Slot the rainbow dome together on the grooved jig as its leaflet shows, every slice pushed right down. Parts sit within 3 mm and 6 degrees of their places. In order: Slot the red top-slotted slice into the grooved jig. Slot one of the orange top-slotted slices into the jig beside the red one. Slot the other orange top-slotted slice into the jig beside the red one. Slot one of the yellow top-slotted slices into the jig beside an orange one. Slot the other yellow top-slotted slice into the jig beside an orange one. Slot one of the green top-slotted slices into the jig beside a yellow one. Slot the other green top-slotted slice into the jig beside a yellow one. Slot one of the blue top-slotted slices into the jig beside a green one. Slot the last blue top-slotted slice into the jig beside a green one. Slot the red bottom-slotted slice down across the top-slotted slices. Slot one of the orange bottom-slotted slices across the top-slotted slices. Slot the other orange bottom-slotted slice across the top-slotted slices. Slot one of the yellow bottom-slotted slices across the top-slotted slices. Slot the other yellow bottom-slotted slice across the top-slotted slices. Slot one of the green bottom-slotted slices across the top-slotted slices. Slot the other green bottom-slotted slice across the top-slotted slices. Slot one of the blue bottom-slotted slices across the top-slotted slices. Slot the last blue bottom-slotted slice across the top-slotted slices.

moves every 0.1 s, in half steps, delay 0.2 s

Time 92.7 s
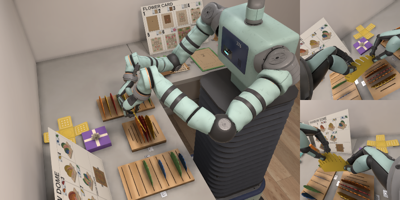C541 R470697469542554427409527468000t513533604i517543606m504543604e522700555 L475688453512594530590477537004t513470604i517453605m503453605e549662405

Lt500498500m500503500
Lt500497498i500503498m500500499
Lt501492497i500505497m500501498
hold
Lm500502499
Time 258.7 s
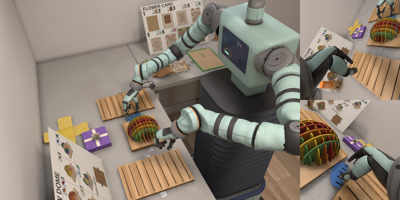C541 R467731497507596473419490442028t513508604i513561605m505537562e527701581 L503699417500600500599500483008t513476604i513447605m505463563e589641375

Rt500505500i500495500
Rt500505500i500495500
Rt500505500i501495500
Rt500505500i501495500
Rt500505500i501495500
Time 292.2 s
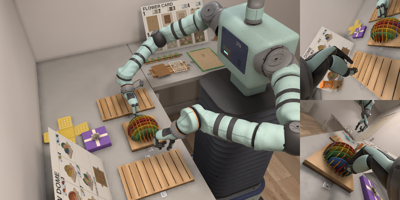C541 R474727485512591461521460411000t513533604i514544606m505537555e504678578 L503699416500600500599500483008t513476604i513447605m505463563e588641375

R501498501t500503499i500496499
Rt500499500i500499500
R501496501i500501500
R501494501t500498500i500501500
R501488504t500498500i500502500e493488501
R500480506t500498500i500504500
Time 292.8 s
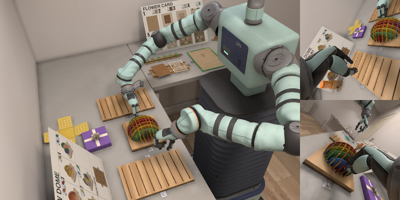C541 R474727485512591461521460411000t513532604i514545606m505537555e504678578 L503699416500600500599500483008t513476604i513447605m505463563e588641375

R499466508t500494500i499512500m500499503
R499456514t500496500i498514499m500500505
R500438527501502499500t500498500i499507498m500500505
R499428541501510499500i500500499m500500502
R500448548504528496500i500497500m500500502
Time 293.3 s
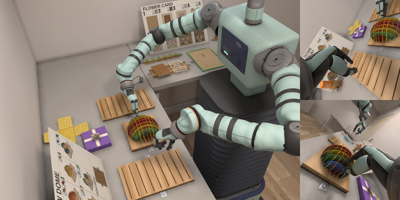C541 R473721487512591461521460411005t513527604i513552606m505537558e503674581 L503699416500600500599500483008t513476604i513447605m505463563e588641375

R501474550507544493500
R501490547510552494500e509436559
R503496543512552495500m500500501e501414544
R502498536509544495500e494414521
R501496528506536495500e496430511
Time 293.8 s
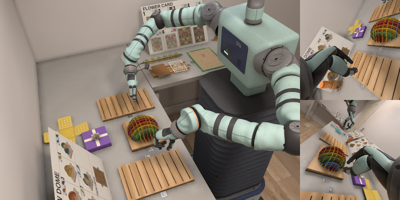C541 R473710499504594465491466407006t513526604i513552605m505537561e504659598 L503699416500600500599500483008t513476604i513447605m505463563e588641375

R504496526504530496500e510484518
R507496529507536496500
R502498538512548495500
R497496542510554496500
R497496542510556496500
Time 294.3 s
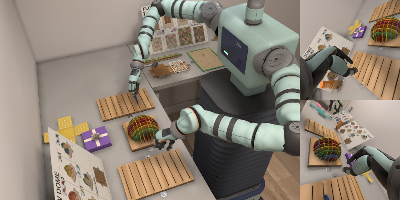C541 R473710508496596472456474414006t513526604i513552605m505537562e507649606 L503699416500600500599500483008t513476604i513447605m505463563e588641375

R497496542510556496500
R499498541512554495500
R500498540510554494500
R500500540510554494500
R501526537512546495500
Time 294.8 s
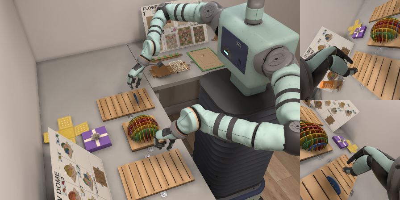C541 R472710521490598486417484446006t513526604i513552605m505537562e513657611 L503699416500600500599500483008t513476604i513447605m505463563e588641375

R500558527510534496500e497538481
R500572516506520498500e501544480
R502568506503508500500e507542486
R503554503
R503536500
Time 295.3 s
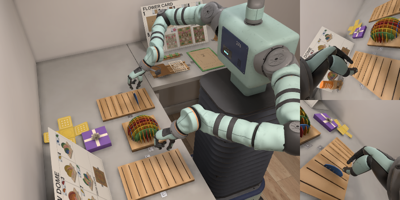C541 R471721529491600497403490479006t513526604i513552605m505537562e513665608 L503699416500600500599500483008t513476604i513447605m505463563e588641375

R503518500
R503504500
hold
hold
hold
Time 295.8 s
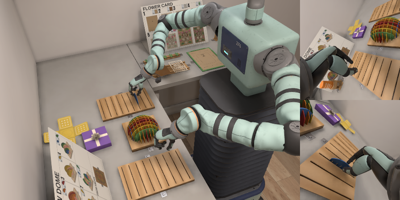C541 R471730529490599498403490480006t513526604i513552605m505537562e515670606 L503699416500600500599500483008t513476604i513447605m505463563e588641375

hold
Rt499505500i500496500
hold
Rt500505500i501496500
Rt500505500i500496500
Rt500504500i500496500
Rt500505500i500495500
Rt500503500
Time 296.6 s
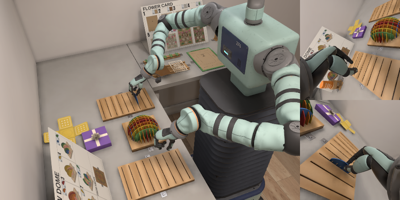C541 R471730529490599498403490480000t513533605i513547605m505537562e515670606 L503699416500600500599500483008t513476604i513447605m505463563e588641375

Rt501504498i501496498
Rt501506497i501494497m500500497
Rt501507497i501494497
Rt500508498i501492498
Rm500500497
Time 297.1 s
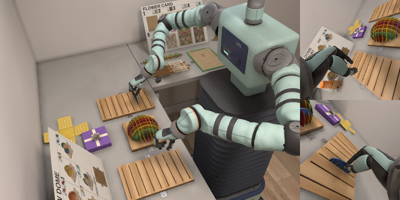C541 R471730529490599498403490480000t513535604i514545605m505537560e515670606 L503699416500600500599500483008t513476604i513447605m505463563e588641375

Rt501507498
hold
Rm500500498
R501488501
R501472501
R501450501
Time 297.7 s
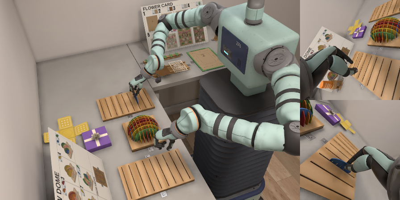C541 R471730529490599498403490480000t512535605i514545606m506537556e515670606 L503699416500600500599500483008t513476604i513447605m505463563e588641375

R503428500
R503406492500496500500e481448503
R504394478500486500500
R510416454499472499500
R514454429500456497500
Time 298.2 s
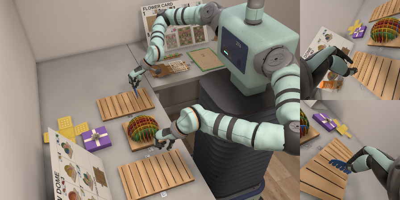C541 R471714528490599497403490478000t512535605i514545606m506537555e512662608 L503699416500600500599500483008t513476604i513447605m505463563e588641375

R514480416500448500500
R515494415499446501500
R517498413497446500500
R517496413497446500500
R517496413499446501500
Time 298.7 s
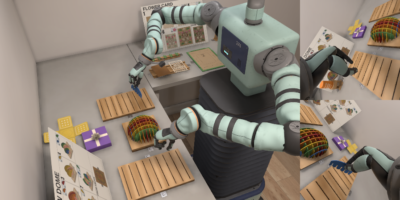C541 R475702509492600494419490442000t512535605i514545606m506537555e505658600 L503699416500600500599500483008t513476604i513447605m505463563e588641375

R517498413499446501500
R517498413497446500500
R517498413499444499500
R517498413497446500500
R517498413497446500500
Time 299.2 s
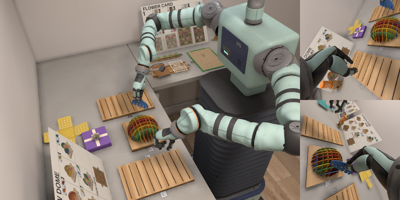C541 R479702485496599490459490409000t512535605i514545606m506537555e498659584 L503699416500600500599500484008t513476604i513447605m505463563e588641375

R516500419499450501500
R513502424499454501500
R511516443497464500500
R509534462497474500500
R506538479499486501500
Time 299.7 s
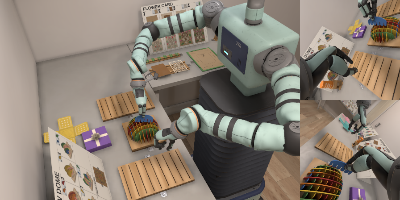C541 R484703461502599490507490401000t512535605i514545606m506537555e494660560 L503699416500600500599500484008t513476604i513447605m505463563e588641375

R503530495
R503516503
R503504503
hold
hold
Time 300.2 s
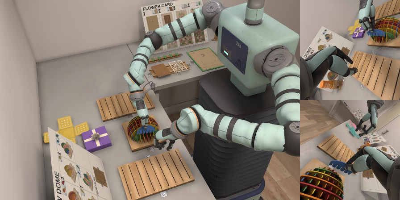C541 R485711455503599489520489403000t512535605i514545606m506537555e497666553 L503699416500600500599500483008t513476604i513447605m505463563e588641375

R500500503502498496500
R498502504504498489500
R497502505505498482500
R497504505506498479500
R497508505506498479500
